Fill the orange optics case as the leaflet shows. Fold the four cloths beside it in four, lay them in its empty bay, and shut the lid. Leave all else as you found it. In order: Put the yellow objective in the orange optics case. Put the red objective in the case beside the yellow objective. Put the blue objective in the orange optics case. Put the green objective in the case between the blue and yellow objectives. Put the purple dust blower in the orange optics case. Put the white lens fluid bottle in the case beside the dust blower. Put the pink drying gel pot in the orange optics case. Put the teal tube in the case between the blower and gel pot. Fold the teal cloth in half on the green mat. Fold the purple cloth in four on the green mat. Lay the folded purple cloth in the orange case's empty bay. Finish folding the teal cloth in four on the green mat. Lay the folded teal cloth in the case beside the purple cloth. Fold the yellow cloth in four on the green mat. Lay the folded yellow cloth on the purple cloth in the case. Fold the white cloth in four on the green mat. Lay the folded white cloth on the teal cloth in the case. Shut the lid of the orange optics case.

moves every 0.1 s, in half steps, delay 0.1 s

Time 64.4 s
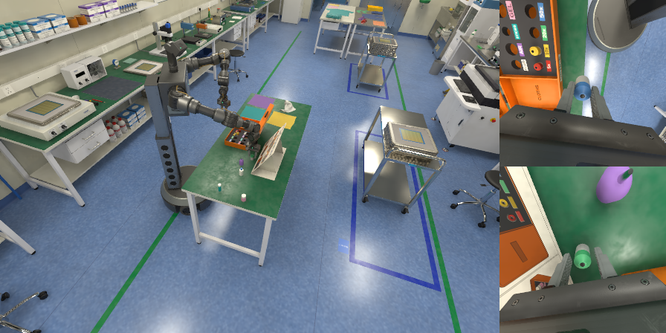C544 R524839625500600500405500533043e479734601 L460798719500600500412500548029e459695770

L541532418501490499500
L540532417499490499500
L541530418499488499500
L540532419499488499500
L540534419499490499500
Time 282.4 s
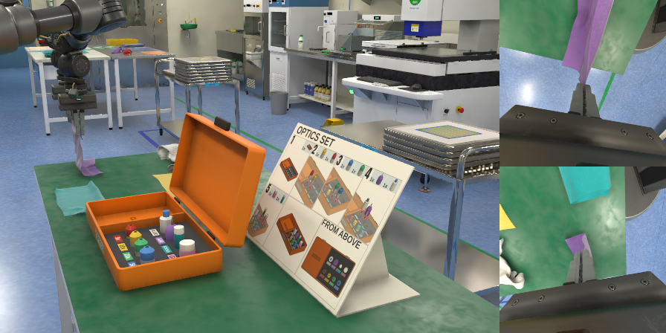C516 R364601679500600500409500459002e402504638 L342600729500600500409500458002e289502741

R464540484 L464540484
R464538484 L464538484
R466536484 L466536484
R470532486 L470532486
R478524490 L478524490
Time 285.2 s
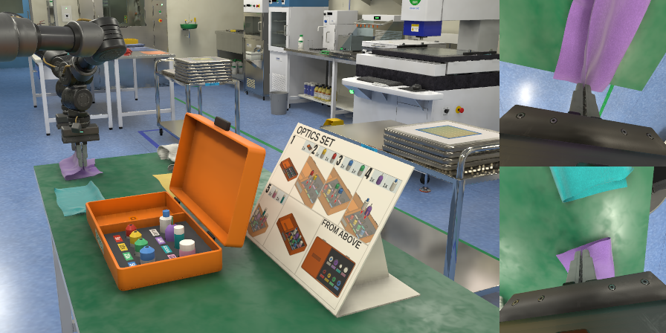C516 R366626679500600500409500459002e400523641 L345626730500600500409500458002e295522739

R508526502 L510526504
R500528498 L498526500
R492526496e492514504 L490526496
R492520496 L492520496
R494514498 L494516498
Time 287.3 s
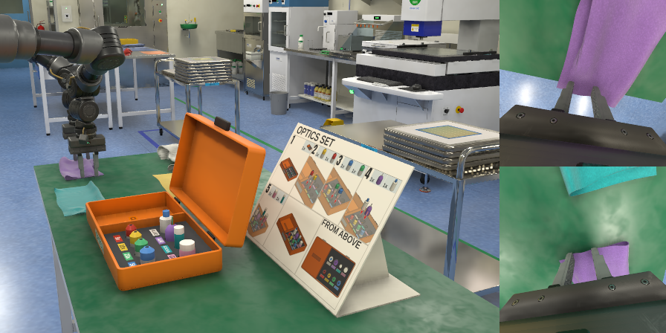C516 R369634681499600500409500459033e400529641 L348635731500600500409500458033e299529736

R510502504500502498506 L510502504500500500506
R510502504 L508502504
R508502504500500500500 L506502502
hold
hold
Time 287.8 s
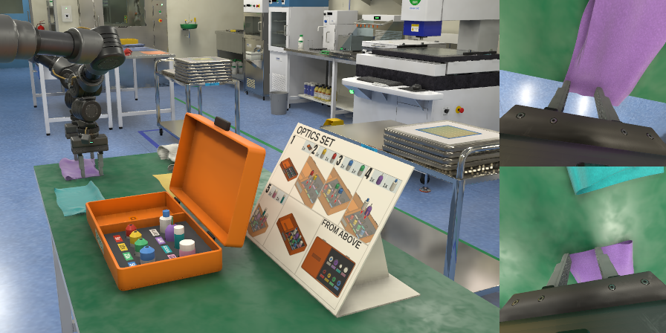C516 R371634682500600500409500459046e400529640 L350635732500600500409500459046e301529734

hold
R504496500 L502496502
R504490498 L502490502
R502478496 L500478504
R502466492500498500500 L496468506498498500500
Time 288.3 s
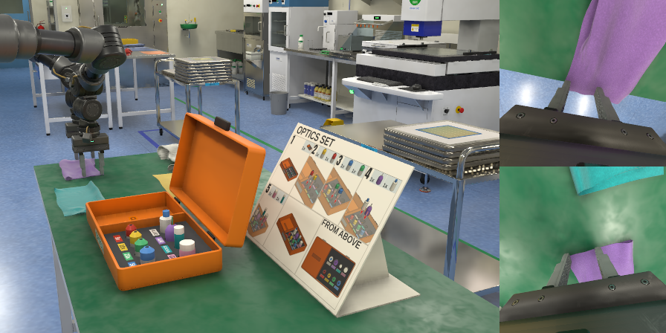C516 R372633681500600500409500459046e400529640 L351633732500600500409500459046e301528735

R502464484500488500500 L492468506494488500500
R502468476500476500500 L490476508490480500497
R504470472500468500500e516460488 L490484508486474500500
R506472468498466500500e516464488 L488486510484470500500
R506472466498466500500e516466484 L488488510484470500500
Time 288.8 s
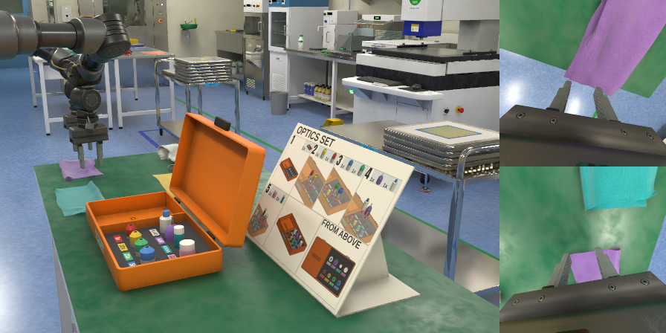C516 R373624676500600501418500443046e404521637 L348627734501600492416496445043e296525738

R504470466500464500500 L488486512484468500497
R504472464500464500500 L488486510484468500500
R506474464500464500500 L488486510484470500500
R506474466500466500500 L488488512484470500500
R506476464498466500500 L488490510484470500497
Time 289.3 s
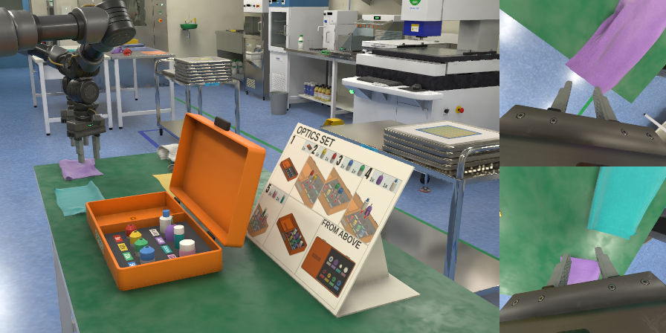C516 R374618667500600501438501421046e409512632 L346623737505598480433488427040e288526742

R508480464498466500500 L488492510484470500500
R508482466500466500503 L490494510486470498500
R508484468500464500500 L492494508486468498500
R508484468500464500506e512476480 L492496506484468500500
R508486468500466500500 L492500504480472504500
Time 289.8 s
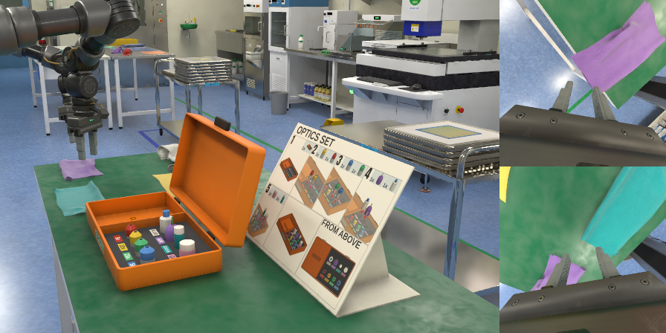C516 R376612657500600500470500405052e413506626 L343621740514594468459476412037e280528746

R512488466500466500500 L494500502478476508500
R512490466498464500500 L494502500478476510500
R512490466498466500504 L496504500478476508500
R510490466500466500500 L494506500476476508500
R510490466500464500500 L494506498476476508500
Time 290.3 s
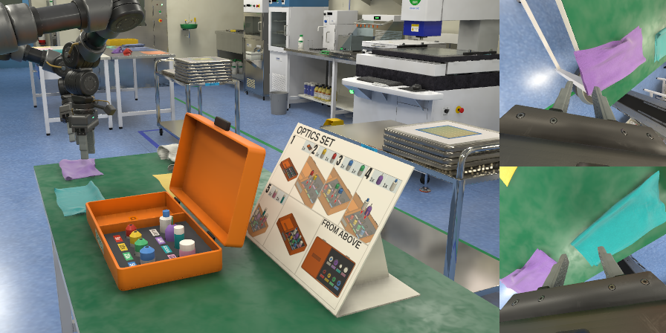C516 R379609649500600500502500400056e417502620 L341622740517587453482456412037e279533746

R510490466500464500500 L496506498478476508500
R512490466500466500504 L496508498478478508500
R510490468500468500500 L496510498478478510500
R508490472500472500500 L498510498478476510500
R506494480500478500500e512504476 L498510498476476508500
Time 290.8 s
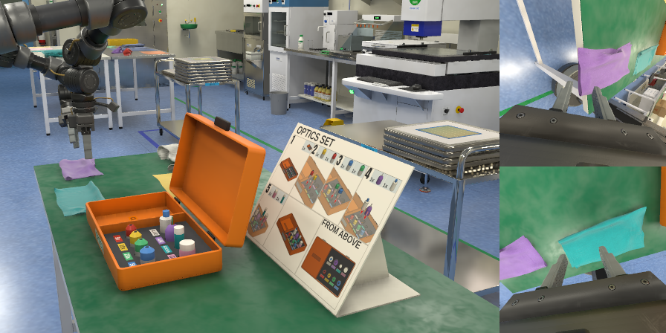C516 R382606640500600501533501406060e421499612 L340624740522577440505437422037e282539743

R504496488498486500500e512512482 L496510500478476508500
R502498494 L496508500478478508500
L498508498480480508500
L498506500486486506500
L498504500492492502500
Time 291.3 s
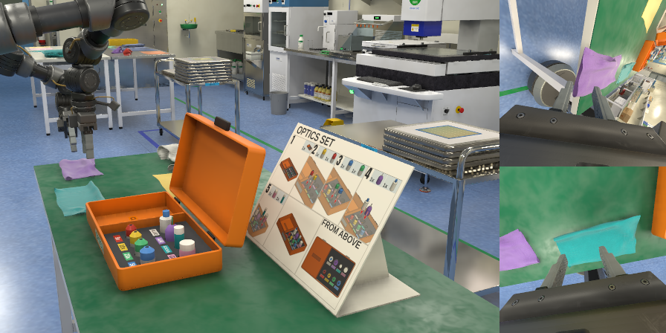C516 R383605638500600500541500409060e423500608 L339626740530566431524425439037e286545739

L500502500496496502500
L500500500
hold
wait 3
L498500500
hold
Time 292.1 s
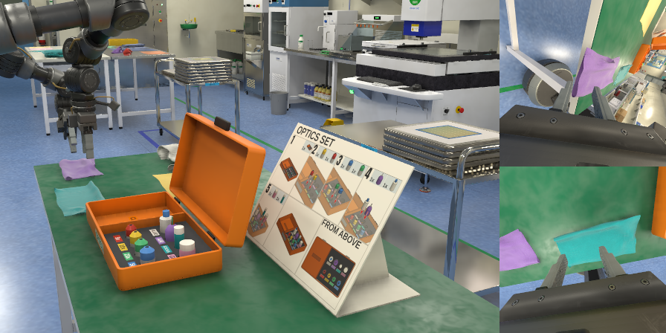C516 R383605638500600500541500409060e423500609 L339626740531564430527423442037e287546738

hold
hold
L500504498
L502512496
L506522492
L508530490500500500503
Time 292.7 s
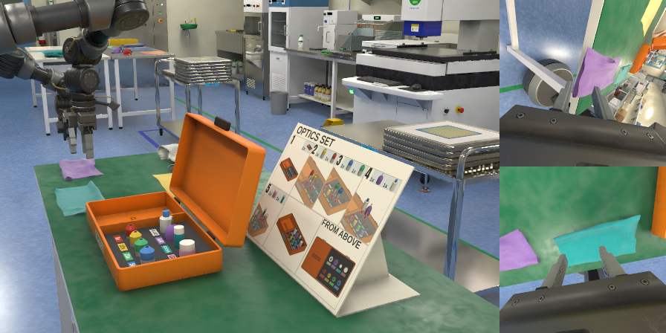C516 R383605638500600500541500409060e423500609 L339627740531564430527423442037e287547738

L510534486
L510530482
L512518478
L512506476
L510500476
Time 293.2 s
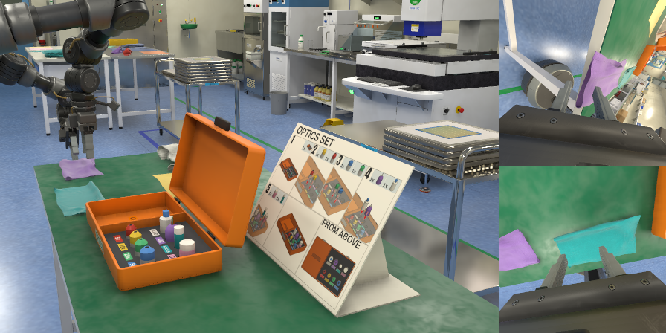C516 R383605638500600500541500409060e423500609 L342635735531564430527423442040e290552734

L508500478e494504502
L506500484e496504500
L504498490e498502500
Le498500500
hold
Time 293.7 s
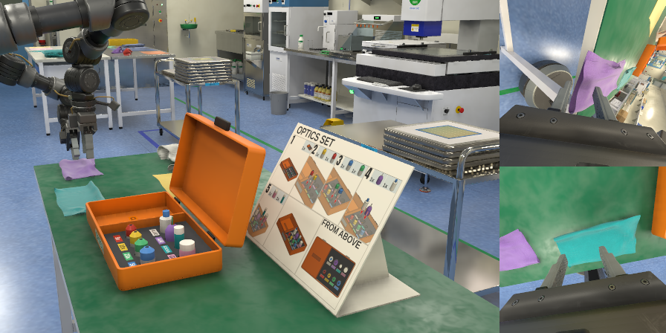C516 R383605638500600500541500409060e423500609 L344635731531564430527423442040e289553735

hold
L500500500500500500493
L500498500500500500486
L500498498
L500498498500500500494
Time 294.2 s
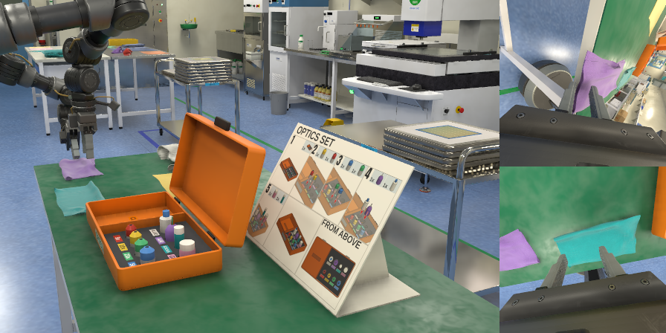C516 R383605638500600500541500409060e423500609 L344635730531564430527423442026e289553735

L500498498
L502496498500500500493
hold
L500498498500500500493
L500498498
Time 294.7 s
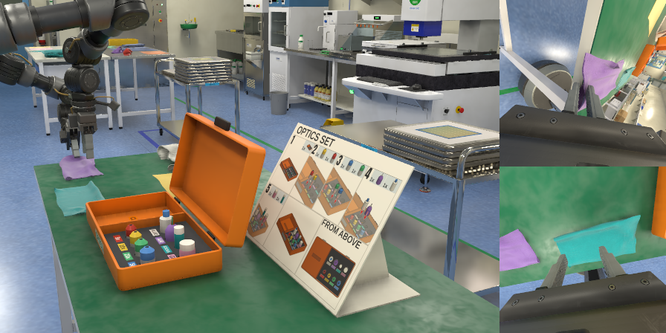C516 R383605638500600500541500409060e423500609 L344634730531564430527423442012e288553735

L500498500
L500498500
L500498500500500500494
hold
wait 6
L500498496504500500500
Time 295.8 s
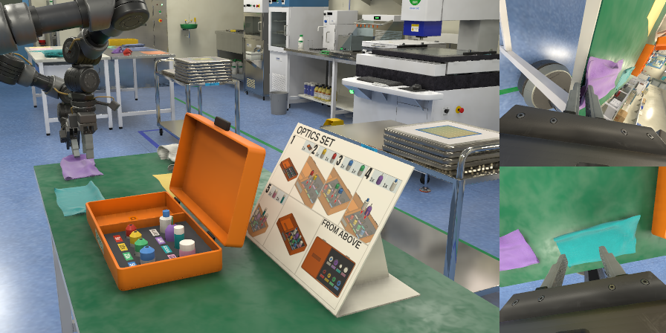C516 R383605638500600500541500409060e423500609 L344634730531564430527423442011e288552736

L502494492506500502500
L504486488512500506500
L508478482516500508500e448490526
L508472480520500508500
L510470476522500510500
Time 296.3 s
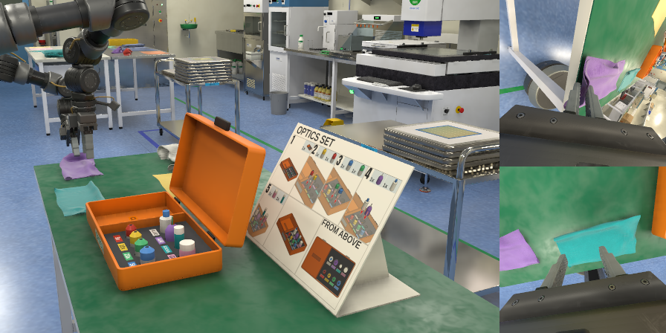C516 R383605638500600500541500409060e423500609 L345631727529571436529429435011e280552740

L512468474524500510500
L514468472526500512500
L514470472526500512500
L512474472524500510500
L508480480516500506500e516472504
